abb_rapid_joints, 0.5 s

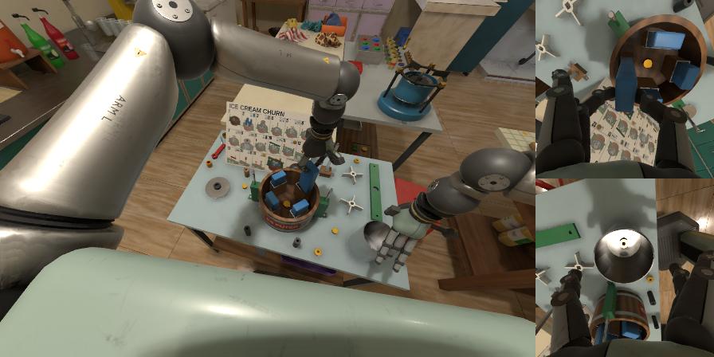R joints 117 71 -130 136 -74 -4 -13, 347 -332 186, -1 0 -100, -96 27 1, 126, tips 0 -75 145, 23 101 131, 0 73 147, -23 101 130. L joints 110 -5 -114 81 -65 22 124, 523 -87 244, 1 -3 -100, -60 80 -3, 21, tips 0 21 144, 23 -84 143, 0 -18 146, -23 -78 145. Torso joints 761. Base. Camera 126 8 735, 55 8 -83, 14 -99 0
T_ROB_R: MoveAbsJ [116.6,71.3,-129.8,136.0,-74.2,-4.0,-13.2], vmax, fine, tool0;
T_ROB_R: g_MoveTo 126.1;
T_ROB_R: Set_thumb [0.0,-74.9,144.9];
T_ROB_R: Set_index [23.0,101.0,130.7];
T_ROB_R: Set_middle [0.0,73.3,146.7];
T_ROB_R: Set_ring [-23.0,101.3,130.4];
T_ROB_L: MoveAbsJ [109.5,-4.9,-114.2,81.2,-65.1,22.3,124.3], vmax, fine, tool0;
T_ROB_L: g_MoveTo 21.5;
T_ROB_L: Set_thumb [0.0,21.3,144.4];
T_ROB_L: Set_index [23.0,-84.3,142.9];
T_ROB_L: Set_middle [0.0,-17.9,145.9];
T_ROB_L: Set_ring [-23.0,-78.3,145.1];
Set_torso [760.5];
Set_base [0.0,0.0,0.0];

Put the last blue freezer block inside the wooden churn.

T_ROB_R: Set_thumb [0.0,-74.6,145.0];
T_ROB_R: Set_index [23.0,103.4,128.3];
T_ROB_R: Set_middle [0.0,72.5,146.7];
T_ROB_R: Set_ring [-23.0,103.5,128.3];
T_ROB_L: MoveAbsJ [108.9,-4.8,-114.7,80.9,-64.8,21.4,124.3], vmax, fine, tool0;
T_ROB_L: g_MoveTo 6.8;
T_ROB_L: Set_thumb [0.0,-1.4,134.6];
T_ROB_L: Set_index [23.0,-88.8,139.8];
T_ROB_L: Set_middle [0.0,15.2,128.9];
T_ROB_L: Set_ring [-23.0,-77.9,145.3];
